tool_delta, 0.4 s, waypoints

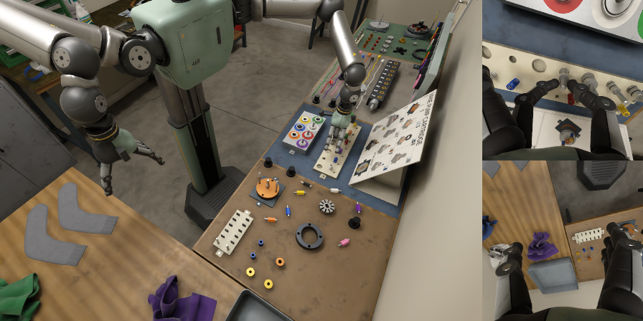R -321 521 383, 0 100 0, 69 0 73, 126, tips 0 -75 145, 23 74 147, 0 74 147, -23 74 147. L 382 844 787, -2 100 -4, 39 4 92, 11, tips 0 16 145, 23 -103 129, 0 -13 146, -23 -102 130. Base. Camera 1789, -5 78 62, 100 6 0

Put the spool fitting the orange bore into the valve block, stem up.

R501500501 L500500503500500500493t500499500i500500500m500504500r500499499 B500500500
